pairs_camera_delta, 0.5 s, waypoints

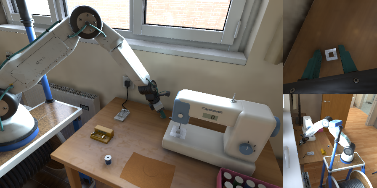R 131 124 994, 44 72 54, 24 48 -84, 36. Camera 611, 4 -87 -49

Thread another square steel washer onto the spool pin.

position x=+0 y=+6 z=+2 rotation rx=+0.0 ry=+0.1 rz=+0.0
